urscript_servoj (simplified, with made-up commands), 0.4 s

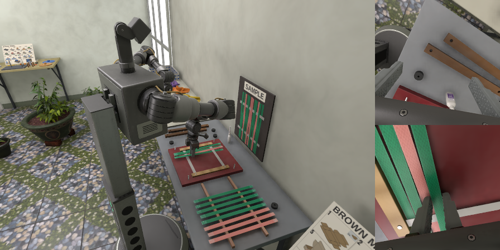R joints 73 1 -116 96 -64 -18 22, 371 -26 36, -4 1 -100, -30 -95 0, 18. L joints 99 43 -125 129 -63 -13 81, 386 295 177, 0 0 -100, 100 0 0, 110. Torso joints 931. Base. Camera -263 -936 908, 48 72 -51, 82 -57 -3
right: servoj([1.2672, 0.0147, -2.0323, 1.6711, -1.1162, -0.3055, 0.3755])
right: rq_move(212)
left: servoj([1.7201, 0.7525, -2.1886, 2.2502, -1.0922, -0.2275, 1.4090])
left: rq_move(0)
set_torso([0.931])
set_base([0.000, 0.000, 0.0000])

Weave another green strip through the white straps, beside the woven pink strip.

right: servoj([1.2678, 0.0149, -2.0375, 1.6578, -1.1137, -0.3107, 0.3595])
right: rq_move(205)
set_base([0.000, 0.000, 0.0001])
